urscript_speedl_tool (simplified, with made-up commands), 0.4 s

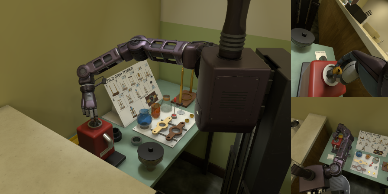R -229 614 882, 1 100 0, 23 0 -97, 17, tips 12 24 104, 20 53 105, 5 54 105, -8 34 54, -18 33 49. Base. Camera 860, 0 50 87, 100 0 0

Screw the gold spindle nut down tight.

speedl(in_tool([0.000, -0.001, -0.001, 0.02, -0.01, 1.65]), a=5)
rq_move(252)
set_thumb([0.001, 0.005, -0.003])
set_index([-0.001, -0.005, -0.003])
set_middle([0.000, -0.004, -0.003])
set_ring([0.000, 0.000, -0.006])
set_little([0.001, 0.000, -0.005])
set_base([0.000, 0.000, 0.000])
